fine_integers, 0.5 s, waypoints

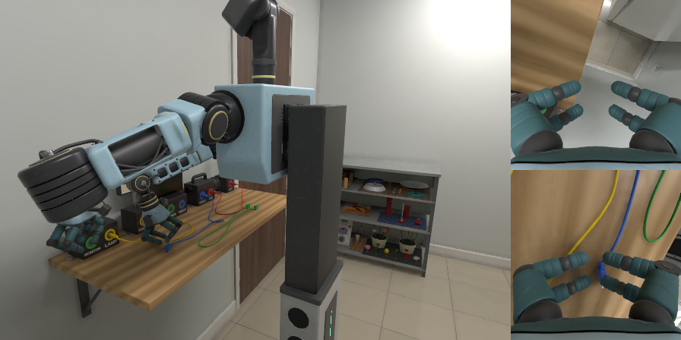R 363 84 15, -26 -21 -94, -90 -31 31, 15, tips 19 -16 108, 19 15 108, -19 15 108, -19 -15 108. L 383 349 101, -1 0 -100, -36 93 1, 34, tips 19 25 109, 19 -25 110, -19 -25 110, -19 25 110. Base. Camera -348 733 472, 49 -84 -22, -86 -51 0
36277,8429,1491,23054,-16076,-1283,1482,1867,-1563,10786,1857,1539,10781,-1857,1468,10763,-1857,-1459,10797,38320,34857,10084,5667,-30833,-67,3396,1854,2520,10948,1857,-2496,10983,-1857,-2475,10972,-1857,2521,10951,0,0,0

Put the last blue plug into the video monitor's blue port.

36217,8333,1323,22750,-15989,-1335,1298,1867,-1491,10922,1857,1465,10950,-1857,1464,10922,-1857,-1516,10867,38346,34750,10115,5793,-30776,33,3415,1854,2590,10952,1857,-2489,10993,-1857,-2472,10982,-1857,2522,10962,-2,40,0
